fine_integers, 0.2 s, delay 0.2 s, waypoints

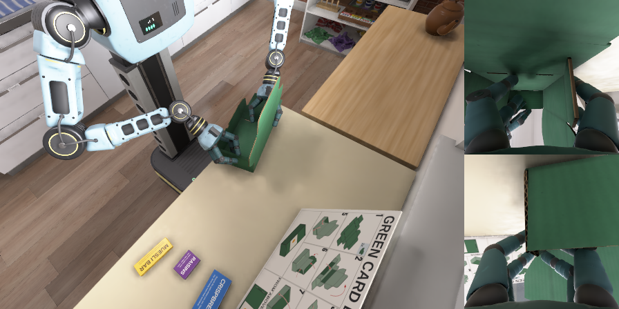R 459 -107 808, 80 16 -57, -16 99 5, 13, tips 20 -20 130, 19 9 125, -19 6 125, -19 -20 130. L 434 97 770, 32 -70 -64, 92 39 2, 71, tips 18 45 131, 19 -43 130, -19 -39 131, -19 43 131. Base. Camera 718 -396 1443, -36 39 -85, 78 62 -5
45865,-10663,80756,-1448,21806,1491,1256,1965,-1979,12979,1857,897,12500,-1857,636,12501,-1857,-2004,12999,43417,9731,76979,12932,19410,-5844,7137,1839,4490,13101,1857,-4268,12991,-1857,-3943,13116,-1857,4284,13137,0,0,0

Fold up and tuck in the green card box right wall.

46143,-10999,81086,-1373,20930,1495,83,1903,-1894,12978,1857,-276,11873,-1857,1272,12809,-1857,-2064,12968,43333,9908,75733,13215,19327,-5360,7380,1838,4592,13099,1857,-4359,13088,-1857,-4237,13113,-1857,4196,13053,-3,-3,0
